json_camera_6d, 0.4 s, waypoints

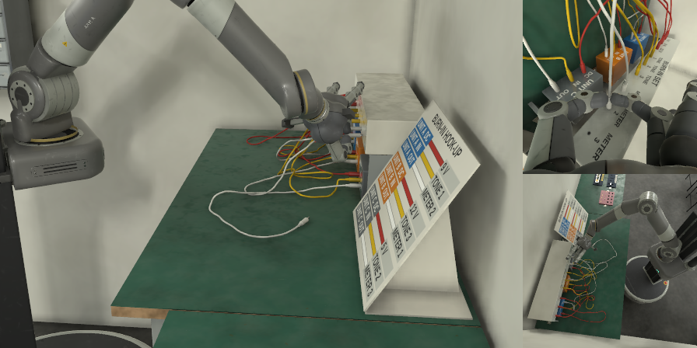R 205 -92 1446, 49 25 84, 6 -97 25, 2, tips 0 -15 158, 30 125 157, 0 11 160, -30 119 162. Base. Camera 560, 0 -94 -35
{"arm": {"position": [0.205, -0.092, 1.446], "rotation": [-0.870, 0.073, 0.488, 0.059, -0.967, 0.249], "gripper": 0.002, "thumb": [0.000, -0.015, 0.158], "index": [0.030, 0.125, 0.157], "middle": [0.000, 0.011, 0.160], "ring": [-0.030, 0.119, 0.162]}, "base": [0.000, 0.000, 0.000]}

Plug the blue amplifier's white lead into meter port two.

{"arm": {"position": [0.207, -0.092, 1.447], "rotation": [-0.870, 0.073, 0.488, 0.059, -0.967, 0.250], "gripper": 0.000, "thumb": [0.000, 0.002, 0.147], "index": [0.030, 0.111, 0.168], "middle": [0.000, -0.015, 0.142], "ring": [-0.030, 0.110, 0.168]}, "base": [0.000, 0.000, 0.000]}
